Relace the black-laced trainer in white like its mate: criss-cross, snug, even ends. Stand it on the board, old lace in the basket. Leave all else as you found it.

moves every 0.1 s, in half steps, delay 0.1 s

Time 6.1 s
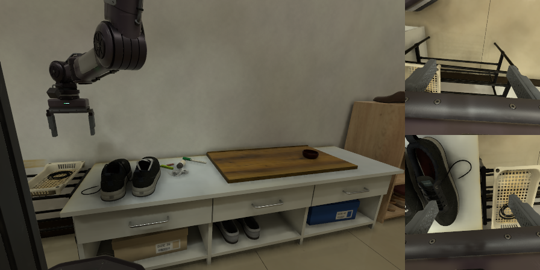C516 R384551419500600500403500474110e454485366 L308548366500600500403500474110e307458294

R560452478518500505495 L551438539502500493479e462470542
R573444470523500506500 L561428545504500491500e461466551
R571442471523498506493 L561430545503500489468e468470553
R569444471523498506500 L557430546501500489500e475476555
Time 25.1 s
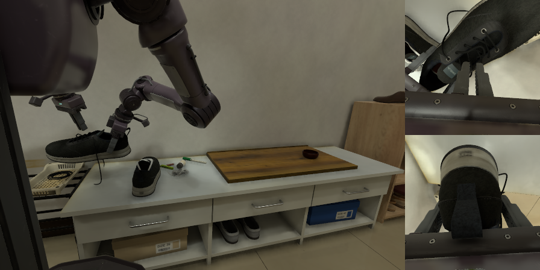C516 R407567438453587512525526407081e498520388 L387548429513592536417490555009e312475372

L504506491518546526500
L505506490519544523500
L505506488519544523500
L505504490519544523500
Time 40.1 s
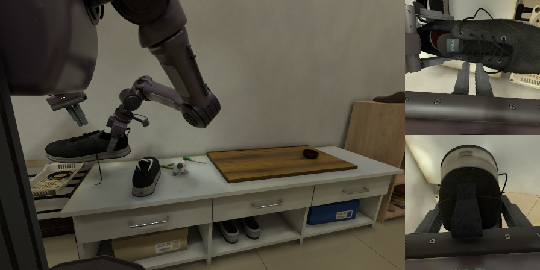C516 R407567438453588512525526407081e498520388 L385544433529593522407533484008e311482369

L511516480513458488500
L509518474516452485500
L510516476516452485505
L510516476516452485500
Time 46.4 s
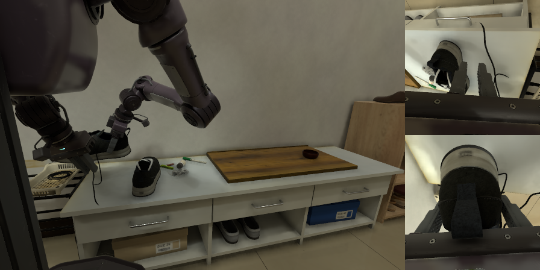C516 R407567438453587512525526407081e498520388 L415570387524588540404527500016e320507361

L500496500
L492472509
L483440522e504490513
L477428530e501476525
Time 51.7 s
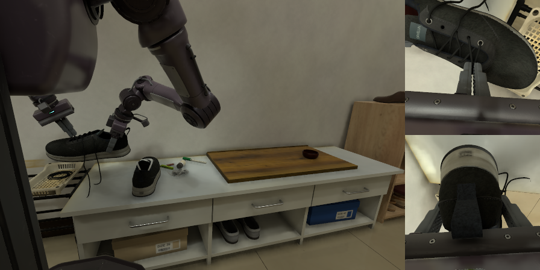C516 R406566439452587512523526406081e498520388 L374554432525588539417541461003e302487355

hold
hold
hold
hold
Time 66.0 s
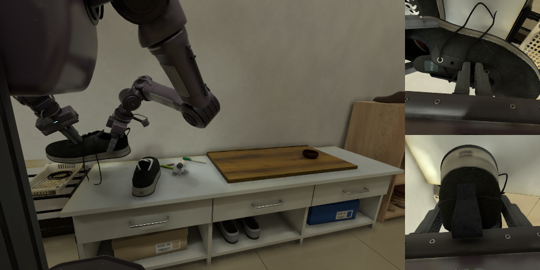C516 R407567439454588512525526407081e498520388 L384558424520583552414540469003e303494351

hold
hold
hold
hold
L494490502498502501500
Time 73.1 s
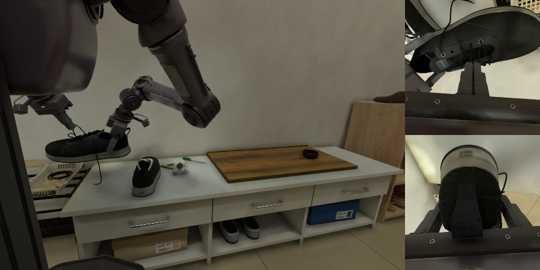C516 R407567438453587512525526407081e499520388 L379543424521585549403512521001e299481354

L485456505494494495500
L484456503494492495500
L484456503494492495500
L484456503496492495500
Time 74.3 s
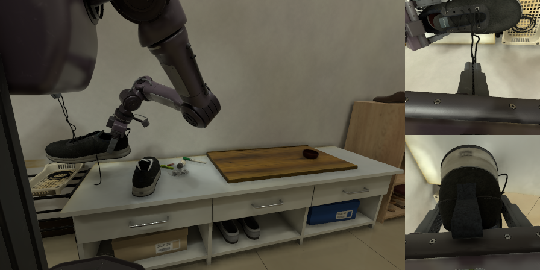C516 R407567438453588512525526407081e498520388 L369515427523588542403525503001e296461352

L486460502494494495500e501464496
L492474500497496497500e501478498
hold
hold
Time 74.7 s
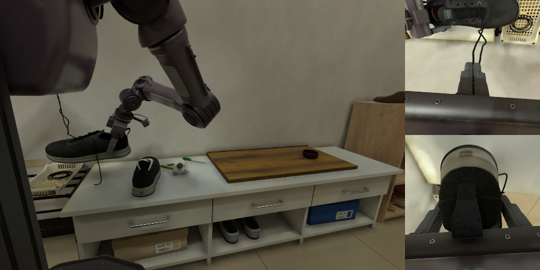C516 R407567438453588512525526407081e498520388 L366508428524589540404527498001e296456351

hold
hold
hold
hold
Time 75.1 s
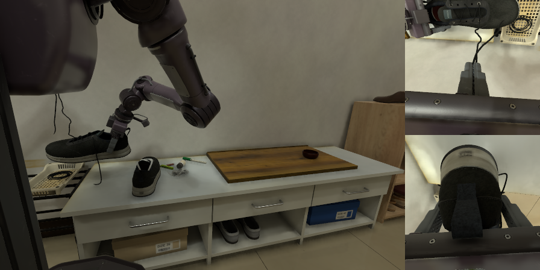C516 R407567438453588512525526407081e498520388 L366508428524589540404527498001e296456351

hold
L517526472
L534552446500502500500
L540558438
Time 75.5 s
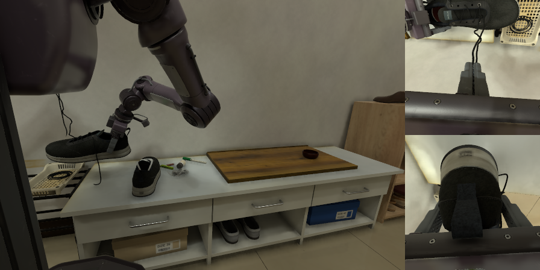C516 R407567438453588512525526407081e498520388 L368513424524589539404527498001e295459350

L540558438
L540560438501502502500
L539562441
L539564443e503528512
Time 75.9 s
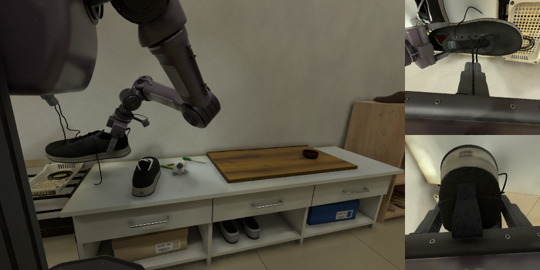C516 R407567438453588512525526407081e498520388 L377526411524589540404526500001e295465351

L538564445e508528514
L536568446e508536514
L533572449e512544511
L532572453e514548511
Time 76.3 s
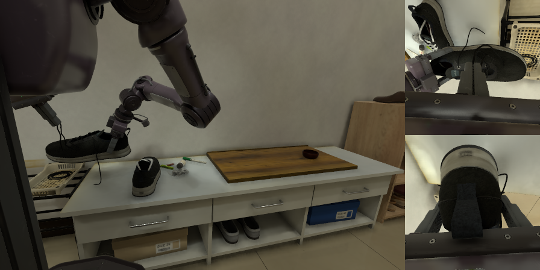C516 R407567438453588512525526407081e498520388 L385541399524589540404526500001e297473354

L532574453e512552507
L532574453e513554500
L533574455e513556496
L533574455e510554491
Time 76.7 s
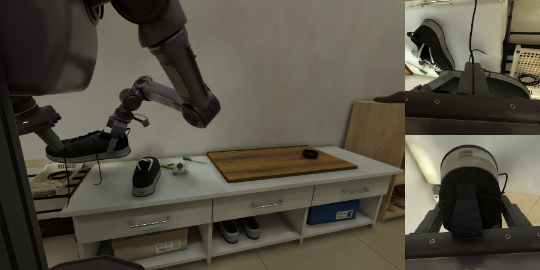C516 R407567438453588512525526407081e498520388 L392558389524589539404526500001e301485355

L529570458e510544491
L517542472
hold
hold
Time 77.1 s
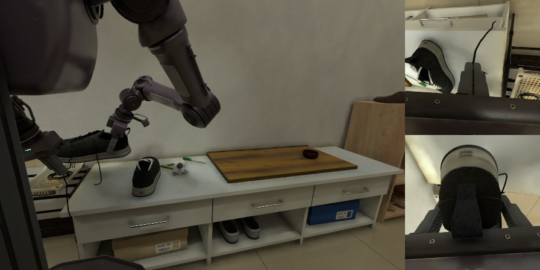C516 R407567438453588512525526407081e498520388 L397570382524589539403526500001e302491353

hold
hold
hold
hold
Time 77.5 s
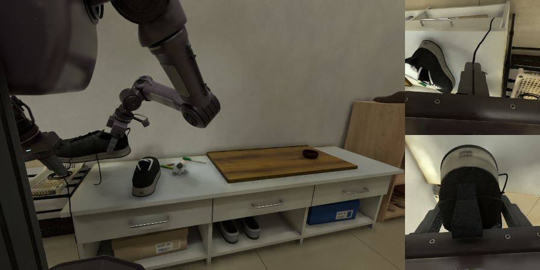C516 R407567438453588512525526407081e498520388 L397570382524589539404526500001e302491353

hold
L500500500500500500515
hold
hold
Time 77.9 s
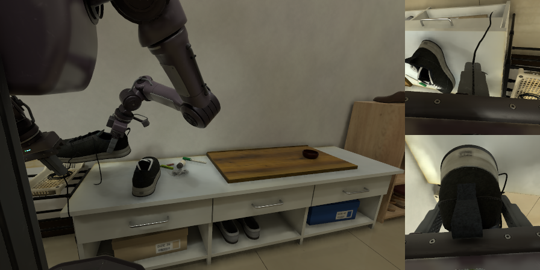C516 R407567438453588512525526407081e498520388 L397570382524589539404526500001e302491353

hold
hold
hold
L501488502
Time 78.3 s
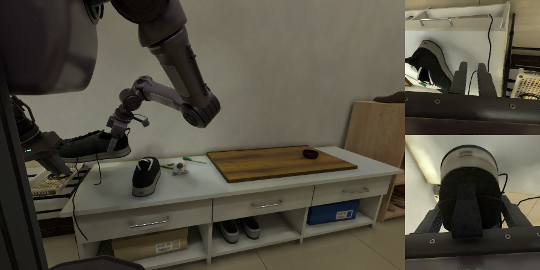C516 R407567438453588512525526407081e498520388 L397570382524589539404526500016e302491353

L501452518
L498424536e508474535
L490426551498498499500e506458536
L484442561493498498497e501454525
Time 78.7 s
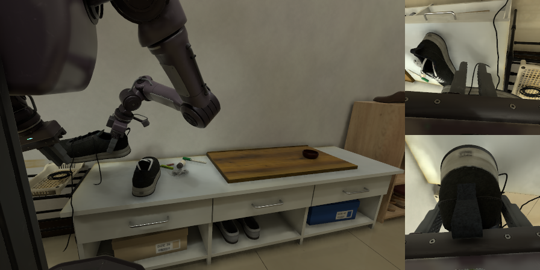C516 R407567438453588512525526407081e498520388 L397559388525589539404527500016e303485358

L480460575491496496500
L479472585489494497500
L476476590488494495500
L478476590488494495500
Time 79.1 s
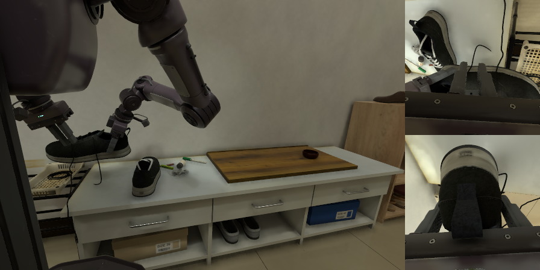C516 R407567438453588512525526407081e498520388 L392551405526591533405529494015e304479362

L478476588488494495497e514478525
L478476588488494495500e519476530
L476476588488496495500
L480478575488496495500
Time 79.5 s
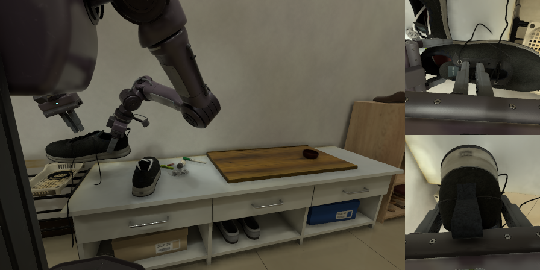C516 R407567439453588512525526407081e498520388 L387546425528593525406532487010e308474368

L489486541
hold
hold
hold
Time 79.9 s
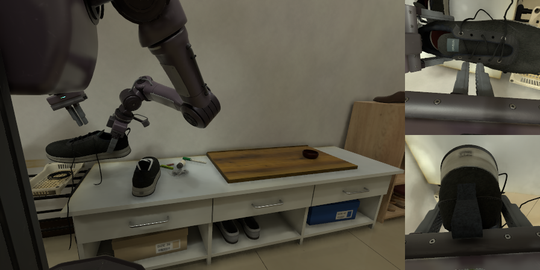C516 R407567438453588512525526407081e498520388 L385544433529593521407533484010e310473370

hold
hold
hold
hold
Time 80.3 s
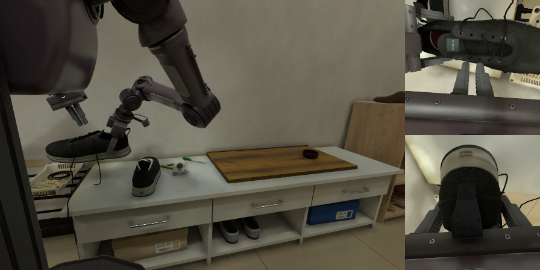C516 R407567438453588512525526407081e498520388 L385544433529593522407533484010e310473370

hold
hold
hold
L505506503498520501500
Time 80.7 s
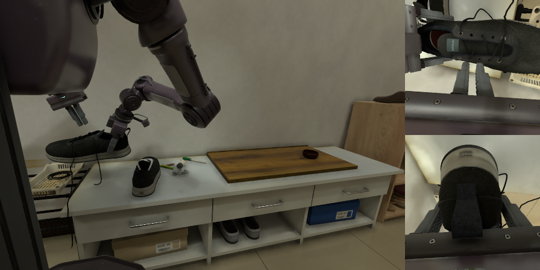C516 R407567438453588512525526407081e498520388 L385544433529593522407533484010e310474370

L509514508494540502500
L509516510492546500500
L510514507494546500500
L509514504494544502500
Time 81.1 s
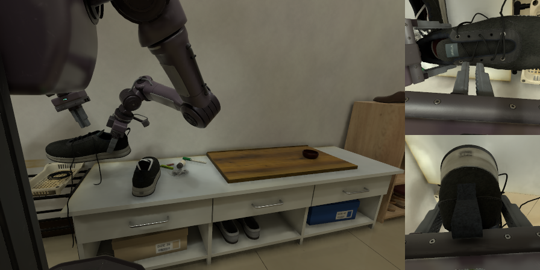C516 R407567439453588512525526407081e498520388 L387547435533594508406533509010e316473376

L507514504496540501500
L507514502498524501500
L506516500e516498512
L506516498
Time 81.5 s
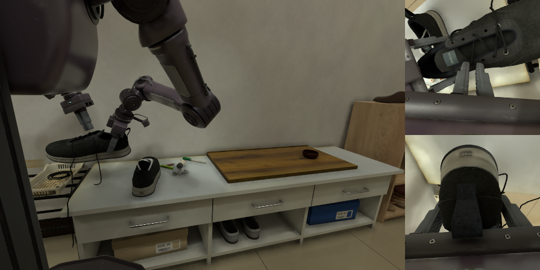C516 R407567439453588512525526407081e498520388 L389550436534594498411533531010e321472380

L504514499500500500497
L503510497
hold
hold
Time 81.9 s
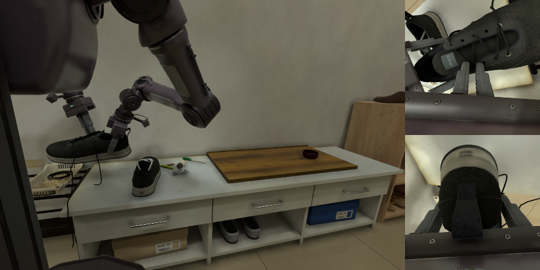C516 R407567438454588512525526407081e498520388 L389553436534594498411533531008e322472380

L499502496501498502497
hold
L499502498500500500500
hold
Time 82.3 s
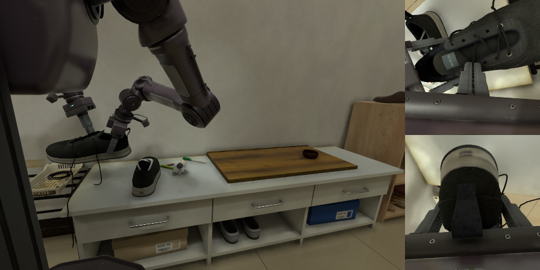C516 R407567438454588512525526407081e498520388 L389553436533594498410532530001e322472380

hold
L501502496500500500508
hold
hold
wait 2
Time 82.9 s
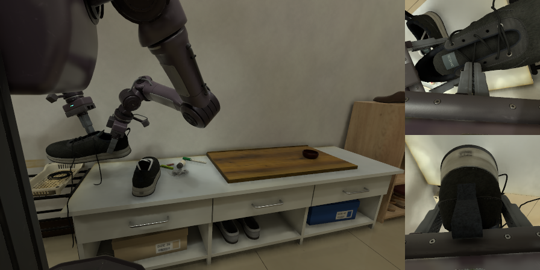C516 R407567438454588512525526407081e498520388 L389553436534594498411533530002e322472380

L501502498501500502508
hold
hold
hold
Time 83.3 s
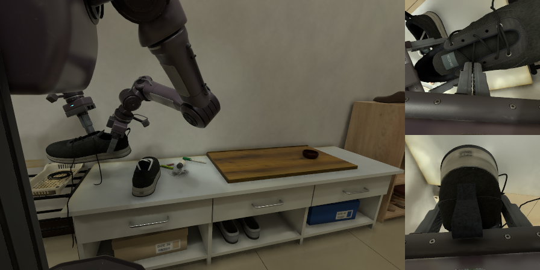C516 R407567439454588512525526407081e498520388 L389553436533594498410532530002e322472380

hold
L499496490502498499500
L497492482504494499500
L492496473508484500500
L488502466513474502500
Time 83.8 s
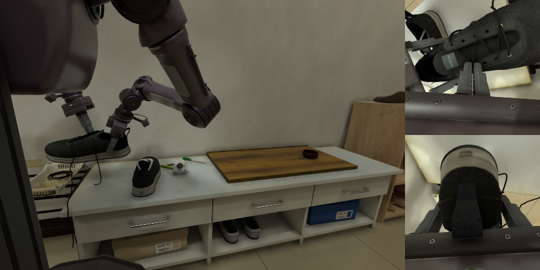C516 R406567438453587511526526407081e499520388 L389552435534594502409532528002e317473377

L486504460515470502500
L487504462515470502500
L491508463513476500500
L498510465508484500500
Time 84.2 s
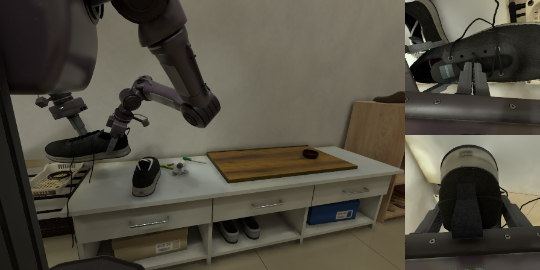C516 R406567438453587512525526407081e498520388 L386553427530593519405528511002e308477367

L500506477504492501500
hold
hold
hold
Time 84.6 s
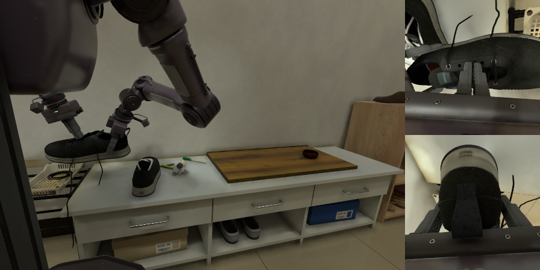C516 R407567438453587511526526407081e498520388 L386554424528593525404528506002e306478365

hold
L502500493498502501514
hold
L501500496
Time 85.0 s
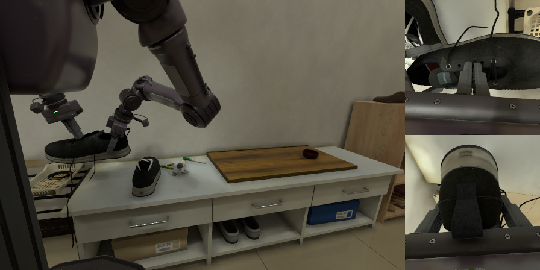C516 R407567438453588511526526407081e498520388 L386554424528593524404528506002e306478365

hold
hold
hold
hold
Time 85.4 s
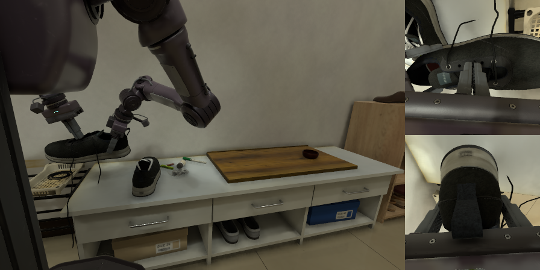C516 R407567438453588511526526407081e498520388 L386554424528593524404528506003e306478365

hold
L500494500
L501472504498496499500
L501448510495488497497
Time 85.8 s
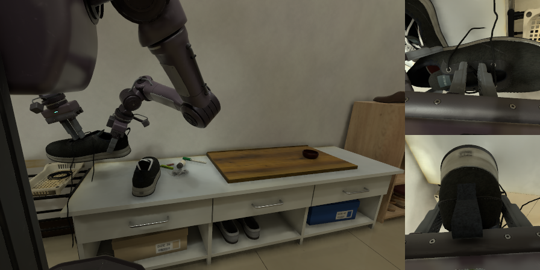C516 R407567439453587512525526407081e498520388 L386554423528593523404528506016e306477365

L498448536492476494500e515476523
L497464559487466491500e524482531
L497480547490474493500
L499492517497490497497
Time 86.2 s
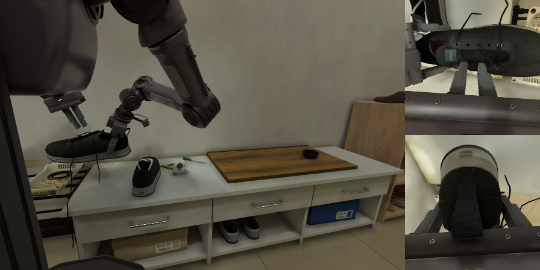C516 R407567438453588512525526407081e498520388 L385544433529593522406532486013e310473370

hold
hold
hold
hold
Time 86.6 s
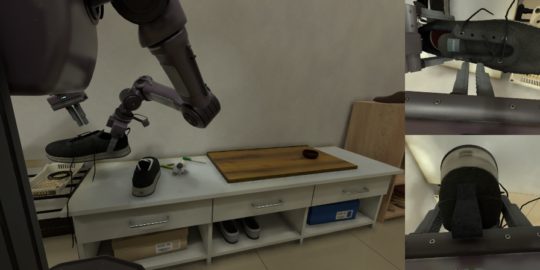C516 R407567438453587512525526407081e498520388 L385544433529593522407533484010e310473370

hold
L499498498500500500503
hold
L499498498
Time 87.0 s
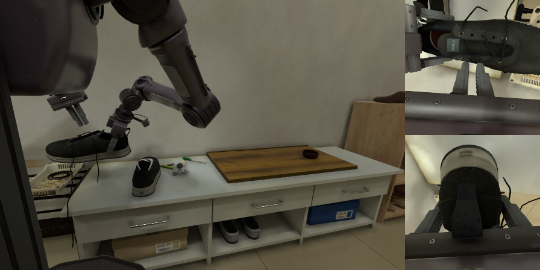C516 R407567438453588512525526407081e498520388 L385544433529593522407533484010e310473370

hold
L499498498500500500497
L501498498500500500497
hold
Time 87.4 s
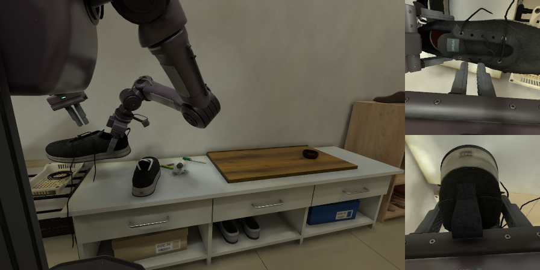C516 R407567438453588512525526407081e498520388 L385544433529593522407533484013e310473370

hold
hold
hold
hold
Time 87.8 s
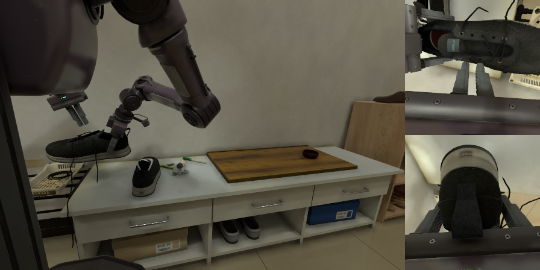C516 R407567438453588512525526407081e498520388 L385544433529593522407533484010e310473370

hold
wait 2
L499498498500500500503
L500500500502510501500
L501502502507530502500
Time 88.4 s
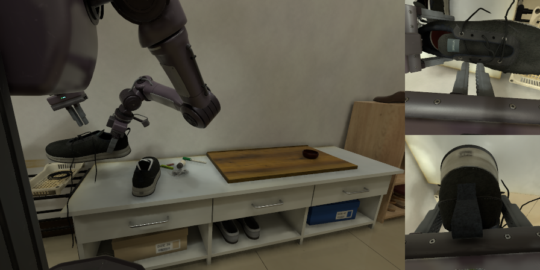C516 R407567438453588512525526407081e498520388 L385544433529593521407533485010e310473370

L501504502509546504500
L501504502510550505503
L502504501512552505500
L501504502511552503500e507488508
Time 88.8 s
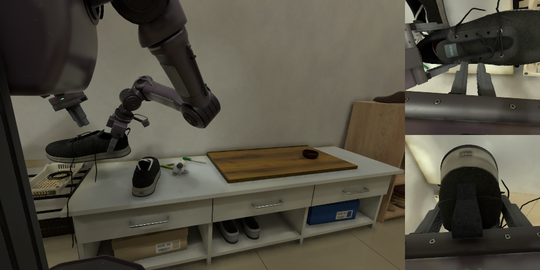C516 R407567438453588512525526407081e498520388 L386545434533593517406530519013e310472371

L501504502509550504500
L501504502510550505500
L502504501512550505500
L501504502511550503500
